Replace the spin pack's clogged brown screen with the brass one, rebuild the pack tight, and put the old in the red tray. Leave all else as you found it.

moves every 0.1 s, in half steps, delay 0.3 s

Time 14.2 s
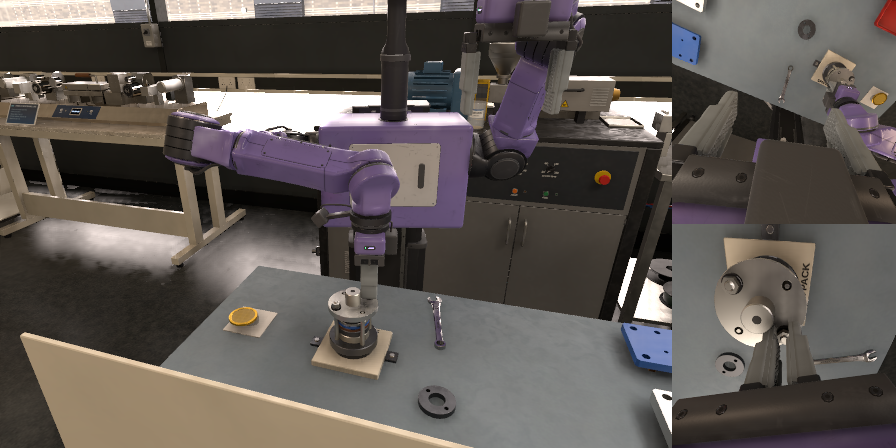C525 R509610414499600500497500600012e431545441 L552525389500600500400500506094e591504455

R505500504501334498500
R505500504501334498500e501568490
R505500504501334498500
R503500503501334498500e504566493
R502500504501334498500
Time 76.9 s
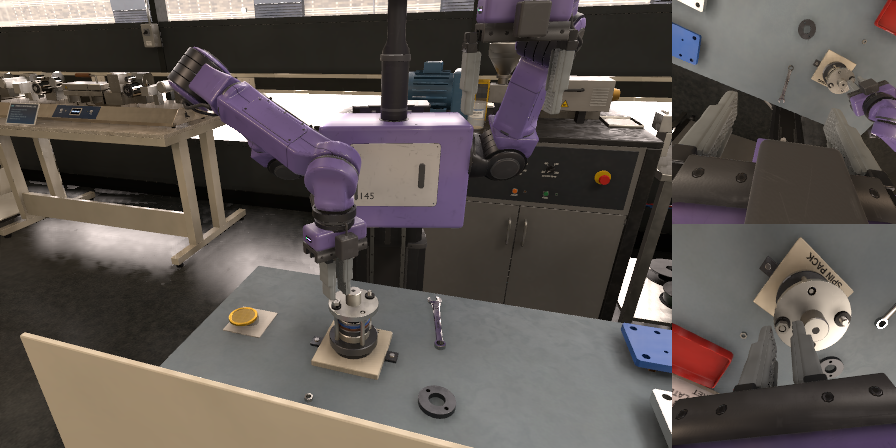C525 R495604407500600500590500543019e435518457 L552525389500600500400500506094e591504455

R500508500500660500500
R500520500500660500500e584464522
R498530499500654500500e585472515
R498526499500614500500e562484508
R498516499
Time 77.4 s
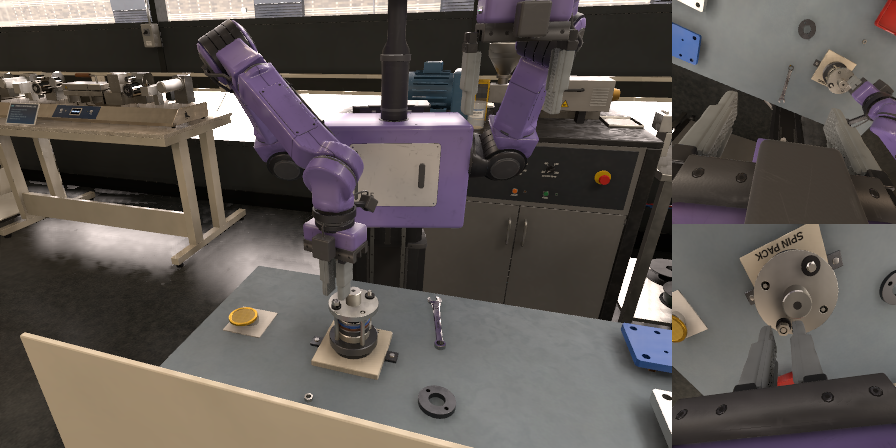C525 R495605407500600500580500440019e449508463 L552525389500600500400500506094e591504455

hold
hold
hold
R500500500500500500500
hold
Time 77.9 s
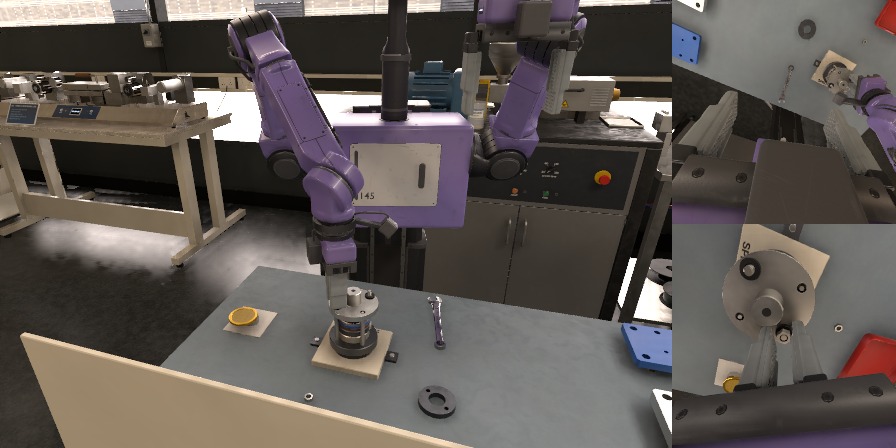C525 R495609406500600500521500402019e460504465 L552525389500600500400500506094e591504455

R500500500500500500481
hold
hold
hold
R500500500500474500500
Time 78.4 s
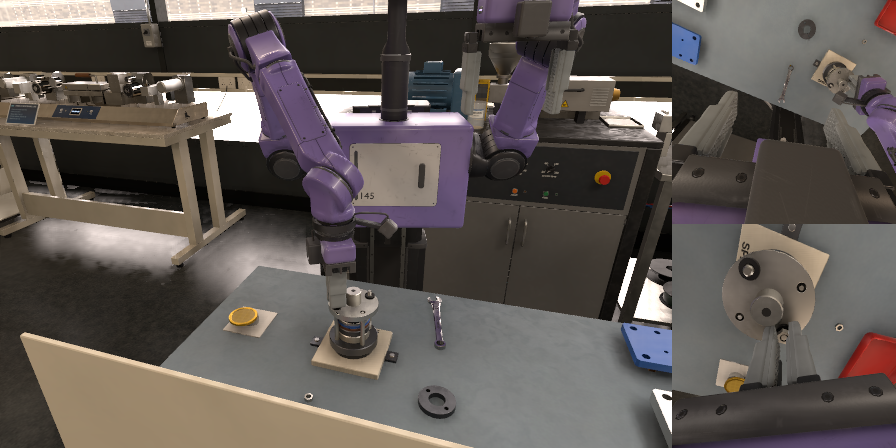C525 R495609406500600500520500402012e460504465 L552525389500600500400500506094e591504455

R500500500500426500500
R500500500500380500500e433526476
R500500500500350500500
R500500500500338500500e411546468
R500500500501336498500
R500500500501334498500e417558468
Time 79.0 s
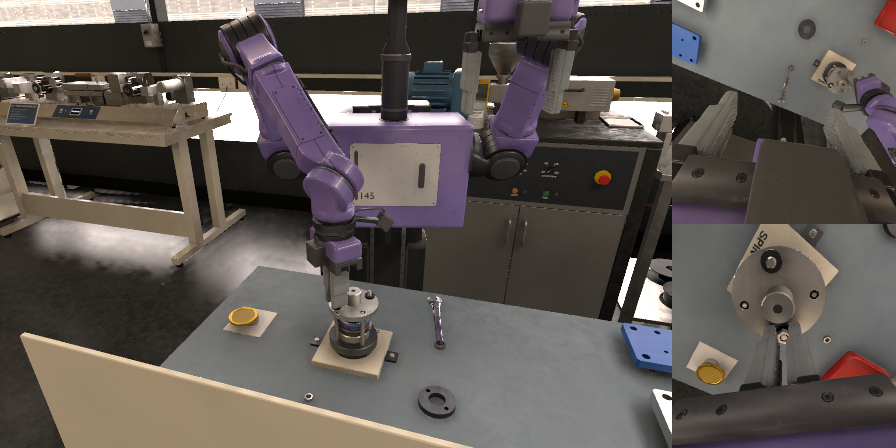C525 R495609407500600500556500417012e456506463 L552525389500600500400500506094e591504455

R500500500501336498500
R503500500500334497500e430564471
R503500500500334497500
R503500500501334498500e443566474
R503500500500336500500
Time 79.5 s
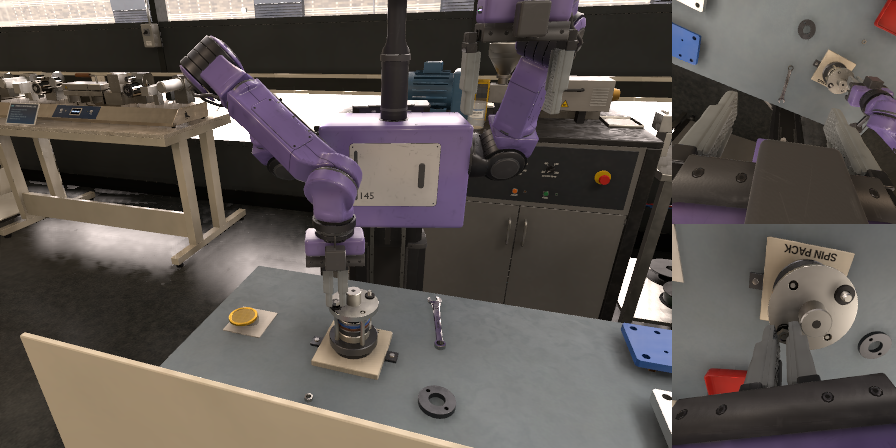C525 R494609407499600500599501514012e440515457 L552525389500600500400500506094e591504455

R503500500500336500500e456566478
R503500500500336500500
R503500500501334498500
R504500501501334498500e470560482
R504500501501334498500
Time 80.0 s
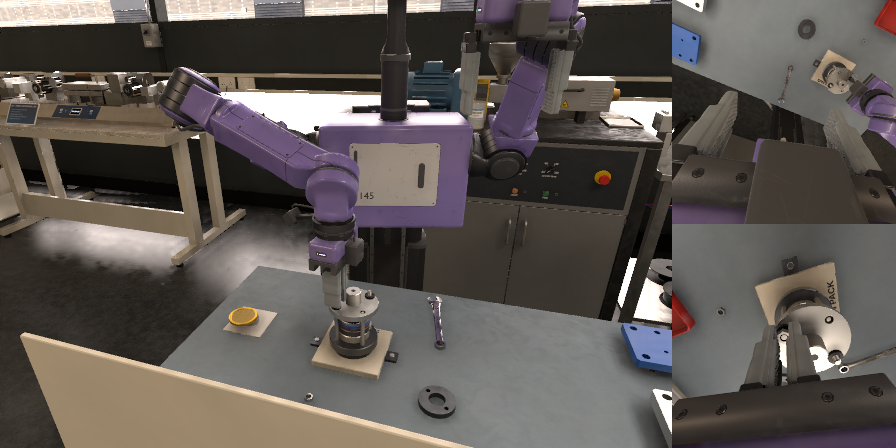C525 R494609406499600500531500595012e430527452 L552525389500600500400500506094e591504455

R504500501501334498500e476562485
R503500503501334498500
R503500503501334498500
R503500503501334498500e484558488
R503500503501334498500
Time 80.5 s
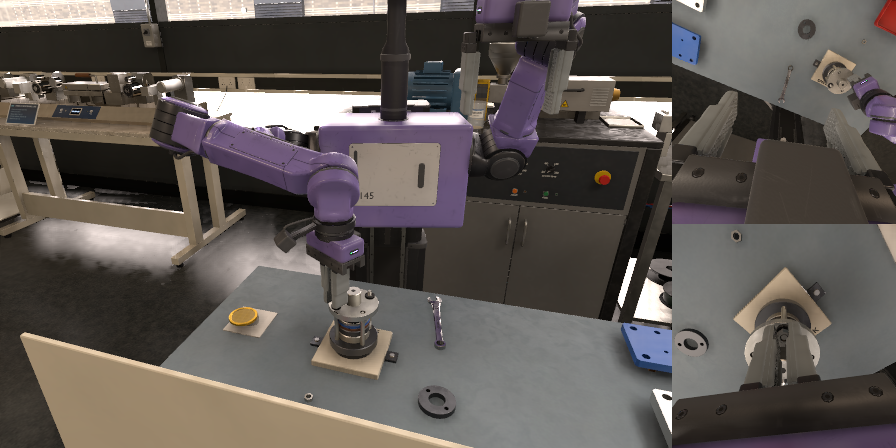C525 R494609406499600500427500569012e424539449 L552525389500600500400500506094e591504455

R503500503501334498500
R503500503501336498500e494552489
R503500503500336500500
R500500503501336498500
R500500503501336498500e495552493
